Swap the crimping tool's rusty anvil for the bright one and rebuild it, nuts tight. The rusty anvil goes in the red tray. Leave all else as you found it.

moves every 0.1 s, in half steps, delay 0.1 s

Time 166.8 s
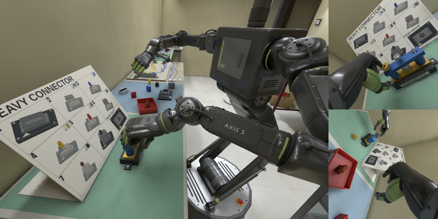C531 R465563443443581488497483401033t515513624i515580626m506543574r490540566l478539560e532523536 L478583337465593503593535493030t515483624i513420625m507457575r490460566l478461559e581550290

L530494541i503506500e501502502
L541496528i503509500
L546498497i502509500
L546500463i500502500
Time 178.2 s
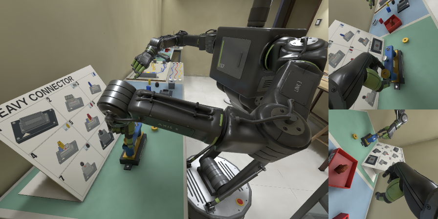C531 R465563443443581488497483402033t515513624i515580626m506543574r490540566l478539560e533523536 L473581340499600500536501407020t518477624i515428626m507457568r490458559l479461554e552543304

L503468501500498500500r500501505l500500502
L507454512500478500500t499503500i500498500r500502503
L516454532501448502500r500500502l500500502
L526462550501430502500m500500501r500500501
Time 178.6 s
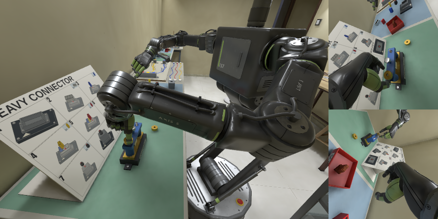C531 R465564443443581488497483402033t515513624i515580626m506543574r490540566l478539560e533523536 L474575341499600500543501410023t516480624i515427626m507457573r490460565l478461557e553541302

L533474562503426501500l500500502
L532482569504426500500
L534494573504428500500
L533504575502428499500
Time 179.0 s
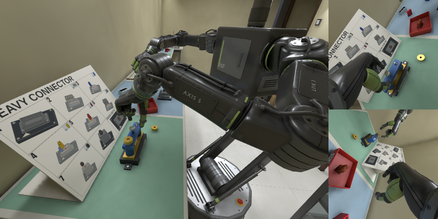C531 R465563443443581488497483402033t515513624i515580626m506543574r490540566l478539560e533523536 L479570353499600500583501444025t515481624i515425626m507457574r490460566l478461559e559540298

L534518577502424499500
L535532579503420501500
L535544574503420501500
L532556569503420501500
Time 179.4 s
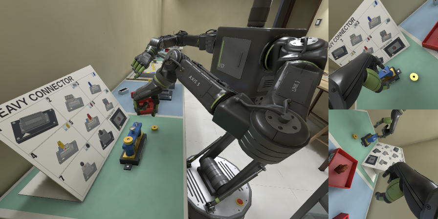C531 R465563444443581488497483402033t515513624i515580626m506543574r490540566l478539560e533523536 L486574370499600500600501497025t515481624i515425626m507457574r490460566l478461560e551545306

L526562554503430501500
L519558533500446500500
L511542515499466498500
L506520503500486500500
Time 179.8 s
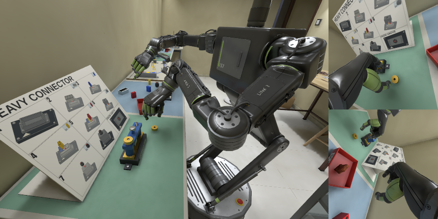C531 R465564444443581488497483402033t515513624i515580626m506543574r490540566l478539560e532523536 L491587382498600500588502547025t515481624i515425626m507457574r490460566l478461560e542557324

L503504498
hold
hold
hold
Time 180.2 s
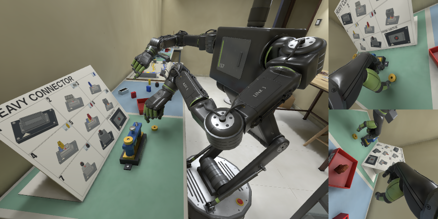C531 R465563443443581488497483402033t515513624i515580626m506543574r490540566l478539560e532523536 L492590382498600500585502552025t515481624i515425626m507457574r490460566l478461560e542559326

hold
L500500500
hold
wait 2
L506516499
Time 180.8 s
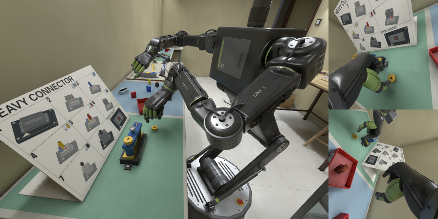C531 R465563444443581488497483402033t515513624i515580626m506543574r490540566l478539560e532523536 L491590383498600500585502552025t515481624i515425626m507457574r490460566l478461560e542559326

L510534501502500499500
L509538500
L504536500
L502530499e504506500
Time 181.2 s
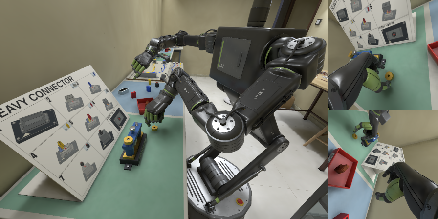C531 R465563444443581488497483402033t515513624i515580626m506543574r490540566l478539560e532523536 L492596383499600501585501552025t515481624i515425626m507457574r490460566l478461560e544562326

L502522499500500500500
L503512498
hold
hold
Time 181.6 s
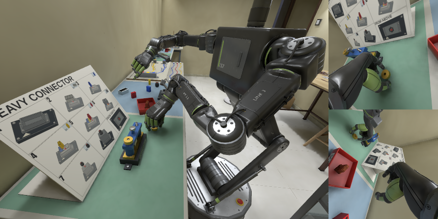C531 R465563444443581488497483402033t515513624i515580626m506543574r490540566l478539560e532523536 L492601383499600500585501552025t515481624i515425626m507457574r490460566l478461560e545563326

Lt499495500i500507499
hold
Lt500495500i500506500
Lt500496500i500504500
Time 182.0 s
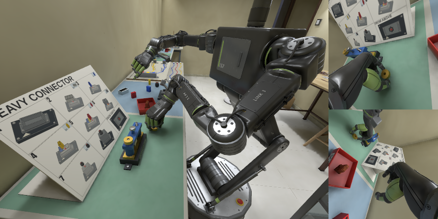C531 R465563444443581488497483402033t515513624i515580626m506543574r490540566l478539560e532523536 L492601383499600500585501552018t515477624i515431625m507457574r490460566l478461560e545563326

Lt500496500i500504500
Lt500496500i500506500
Lt500499500i500501500
Lt501493498i501507498m500500499r500500499l501500499
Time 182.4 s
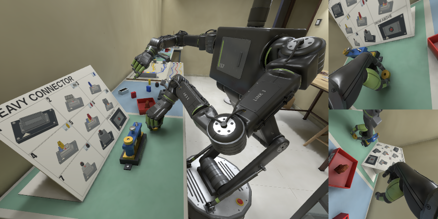C531 R465563444443581488497483402033t515513624i515580626m506543574r490540566l478539560e532523536 L492601383499600500585501552014t515474625i515434626m507457574r490460566l478461560e545563326

Lt501484496i502515495m500500497r500500497l501500497
Lt502478493i503520492
L502494499i503520493m500500497r500500497l501500497
L502474499t502478493m500500497r500500497l501499498
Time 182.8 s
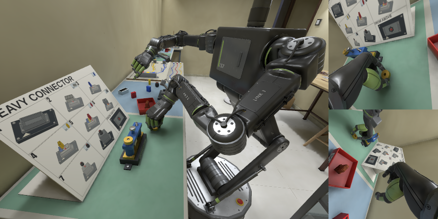C531 R465563444443581488497483402033t515513624i515580626m506543574r490540566l478539560e532523536 L492601383499600500585501552011t515473624i515436625m507457572r490460563l479461557e545563326

L499450498m500500497l501499498
L491428489m500500497r500500497l500500498
L479416475500502500500
L465420458500504500500t502479494i503520493m500500497r500499497l500500498e485450474
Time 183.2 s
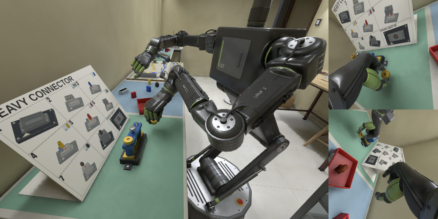C531 R465563444443581488497483402033t515513624i515580626m506543574r490540566l478539560e532523536 L491590382499600501585501552011t515472624i515436625m507457568r490460560l479460554e543560326

L453430446497506499500
L445444439498506501500m500500497l500499498
L445458439500506500500r499499498
L460480454500504500500
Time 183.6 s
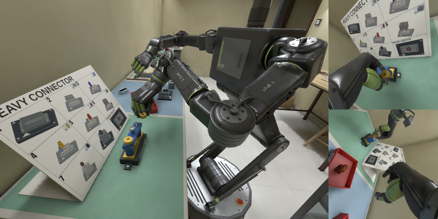C531 R465563443443581488497483402033t515513624i515580626m506543574r490540566l478539560e532523536 L480576370499600500588501548011t515472624i515436625m507457565r490459558l479460552e541550320

L480498472m500499499r500499499l500499499
L493504488501502502500
Lm500499499r500498499
hold
